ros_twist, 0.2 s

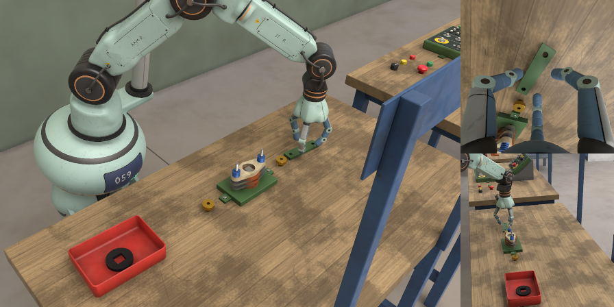R 458 312 38, 0 1 -100, 97 -24 0, 54, tips 0 -35 147, 30 17 146, -30 17 147. Base. Camera 911 -649 791, -47 63 -61, 78 62 5

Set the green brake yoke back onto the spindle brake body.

twist: {linear: {x: -0.006, y: -0.003, z: -0.022}, angular: {x: 0.00, y: 0.00, z: 0.00}}
gripper: {position: 0.053}
thumb: {thumb_x: 0.000, thumb_y: 0.000, thumb_z: 0.000}
index: {index_x: 0.000, index_y: 0.000, index_z: 0.000}
middle: {middle_x: 0.000, middle_y: 0.000, middle_z: 0.000}
cmd_vel: {linear: {x: 0.000, y: 0.000}, angular: {z: 0.00}}
